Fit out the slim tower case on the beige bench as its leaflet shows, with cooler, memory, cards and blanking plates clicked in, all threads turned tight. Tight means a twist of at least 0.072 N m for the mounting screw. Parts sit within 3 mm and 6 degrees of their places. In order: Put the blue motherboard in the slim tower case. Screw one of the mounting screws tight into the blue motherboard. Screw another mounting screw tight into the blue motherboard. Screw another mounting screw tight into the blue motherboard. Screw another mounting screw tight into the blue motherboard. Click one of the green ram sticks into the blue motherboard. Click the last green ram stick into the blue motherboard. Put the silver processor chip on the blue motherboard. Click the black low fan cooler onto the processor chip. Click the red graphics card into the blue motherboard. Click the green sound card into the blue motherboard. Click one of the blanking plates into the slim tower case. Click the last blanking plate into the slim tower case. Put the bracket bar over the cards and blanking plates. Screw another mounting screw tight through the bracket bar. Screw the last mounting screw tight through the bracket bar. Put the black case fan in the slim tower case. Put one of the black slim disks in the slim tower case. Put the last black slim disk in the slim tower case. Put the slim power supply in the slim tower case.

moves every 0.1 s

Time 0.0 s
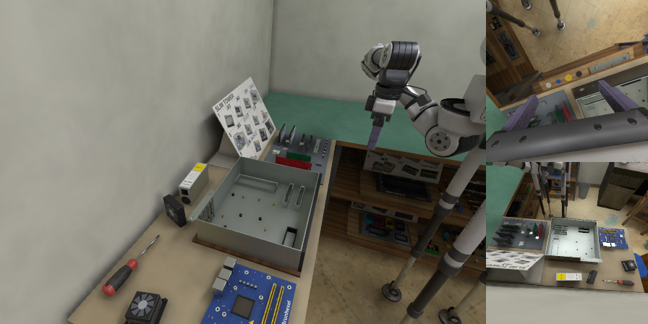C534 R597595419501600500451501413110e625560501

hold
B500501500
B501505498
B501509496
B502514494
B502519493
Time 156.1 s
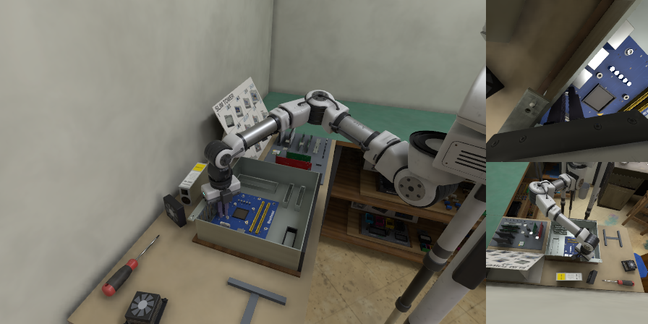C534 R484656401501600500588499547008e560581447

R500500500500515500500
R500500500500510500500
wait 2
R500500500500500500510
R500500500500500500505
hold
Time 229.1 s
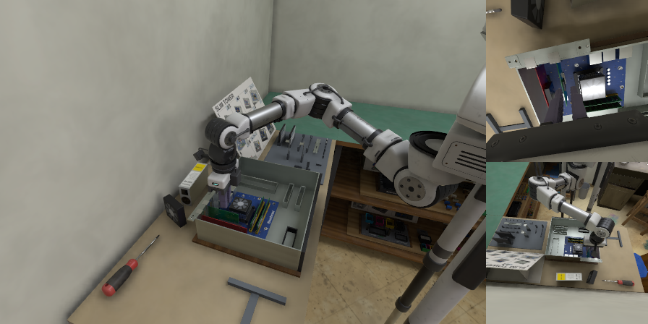C534 R489633393501600500531500595014e560574445

R530484533500483500500
R535494539500481500500e542506524
R537500542500480499500
R537501542500479499500
R537500542500479500500
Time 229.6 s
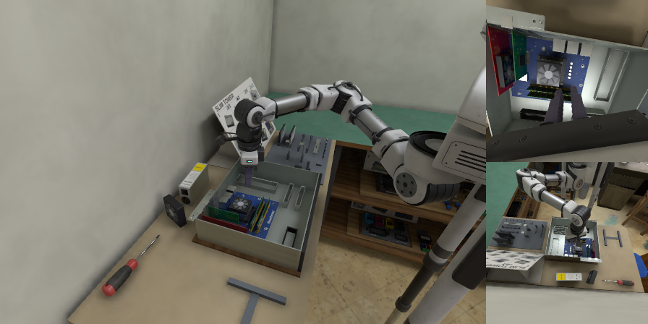C534 R507630414501600500495500600014e583576457

R537500542500479500500
R537500542501479500500
R537500541501479499500
R537500541500479499500
R537500541500479500500
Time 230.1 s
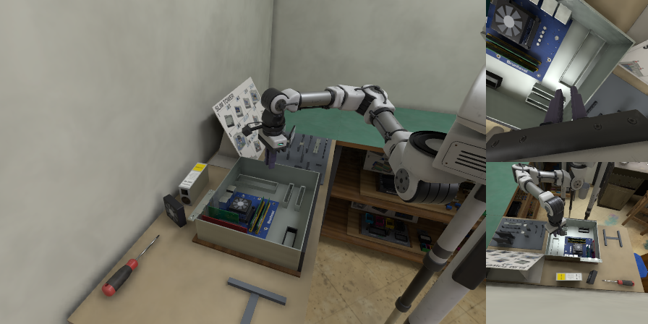C534 R526630437500600500458500591014e609581463

R538500542500479500500
R537500542500479499500
R537500542500479499500e542497492
R537500542501479500500e541495490
R538500542501479500500
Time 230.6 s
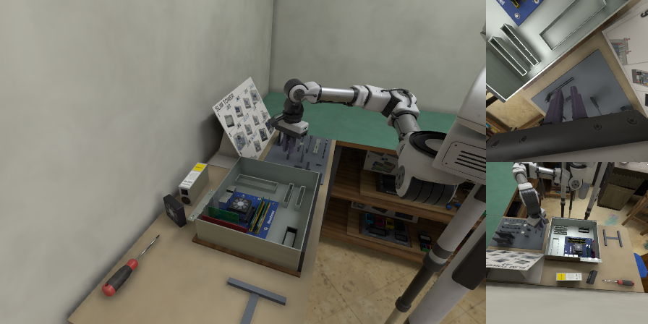C534 R543630457500600500430500571014e632584461

R537500541500479500500
R537500541500479499500e529499489
R536500540501480499500e528491487
R530500534501483500500e520494490
R522500526500487500500
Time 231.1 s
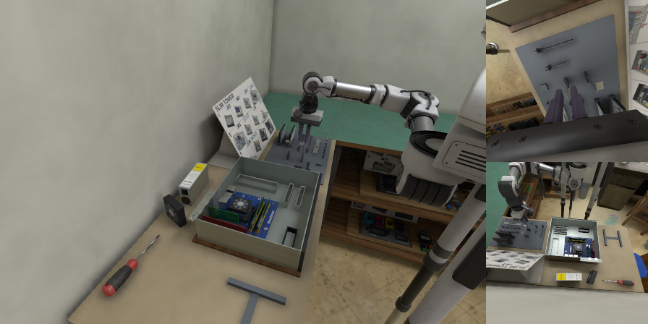C534 R562630479500600500408500540014e648584456

R512500514500493500500
hold
hold
hold
R499506500500499499500
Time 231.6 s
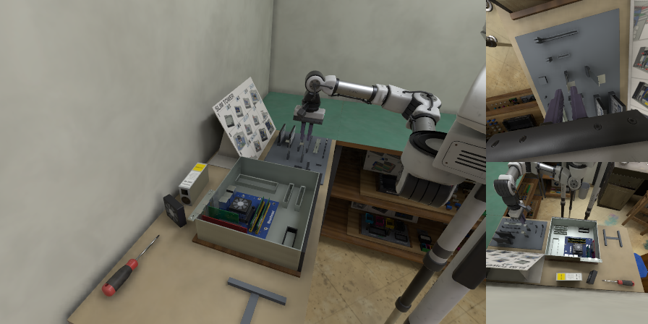C534 R564630481500600500407500536014e650585455

R498512500500498499500
R498514500
R500511500
R500506500
hold
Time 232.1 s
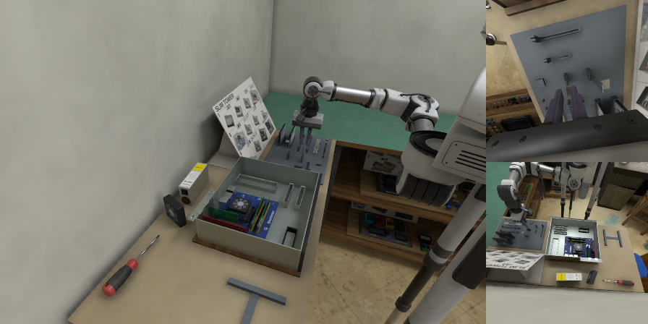C534 R564635481501600500406501534014e649587456

hold
R500500500500500500486
hold
hold
hold
hold
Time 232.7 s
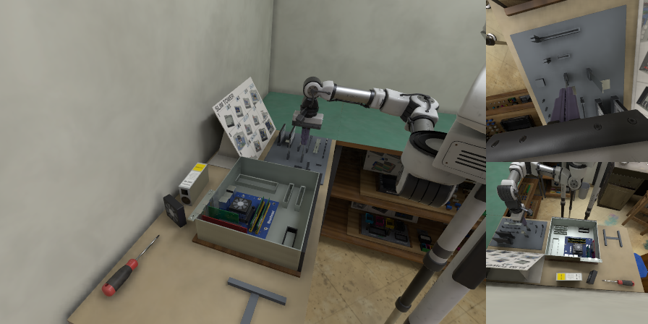C534 R564635481501600500406501534000e649587456

hold
R500490500
R500477500
R499461500
R498452498e495461493
